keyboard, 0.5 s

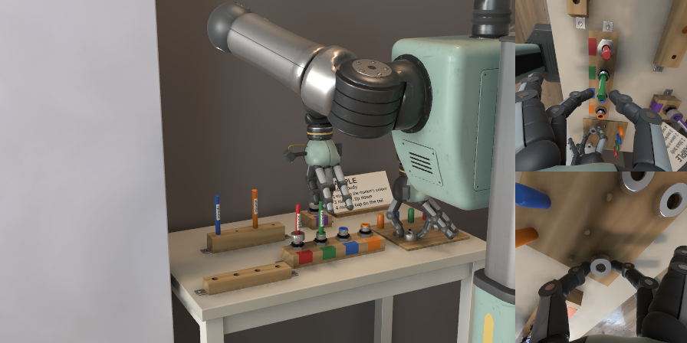R 371 618 1641, 3 100 -1, 90 -3 -43, 27, tips 0 -24 145, 23 101 131, 0 21 146, -23 101 130. L 140 506 1562, 2 100 -6, -39 6 92, 22, tips 0 21 145, 23 -87 140, 0 -19 146, -23 -94 136. Base. Camera 647, 0 27 96, 100 2 0

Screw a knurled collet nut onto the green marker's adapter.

R> a47 r65 s16 e5 x16 thumb 0 4 0 index 0 -8 7 middle 0 -4 -1 ring 0 -9 8 L> a70 r38 w15 z2 thumb 0 -1 0 index 0 -8 -6 ring 0 -6 -4
